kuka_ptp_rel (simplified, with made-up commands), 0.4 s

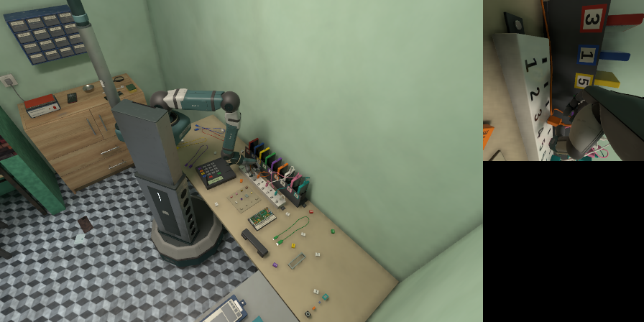R joints 73 79 111 -70 -62, 182 -490 61, -35 -68 -64, 88 -47 2, 11, tips 18 28 106, 17 66 108, 6 43 74. Torso joints 806. Base. Camera -797 -754 1249, 64 24 -73, 37 -93 1

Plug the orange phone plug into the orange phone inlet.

PTP_REL {A1 -0.22, A2 -1.50, A3 1.89, A4 -0.41, A5 -0.01}
GRIP(13.2)
SET_thumb({thumb_x 0.0, thumb_y -1.9, thumb_z 0.0})
SET_index({index_x -0.2, index_y 1.2, index_z -0.8})
